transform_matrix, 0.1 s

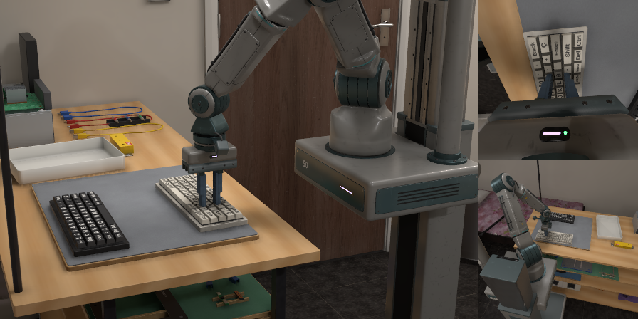R 448 19 50, 1 -1 -100, 100 3 0, 23. Base. Camera 988 1479 646, -37 -88 -31, -92 39 0
matrix: -0.032 0.999 0.005 0.448 0.999 0.032 -0.008 0.019 -0.008 0.005 -1.000 0.050; gripper: 0.023
base: 0.000 0.000 0.000

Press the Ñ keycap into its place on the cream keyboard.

matrix: -0.032 0.999 0.006 0.449 0.999 0.032 -0.008 0.022 -0.008 0.006 -1.000 0.054
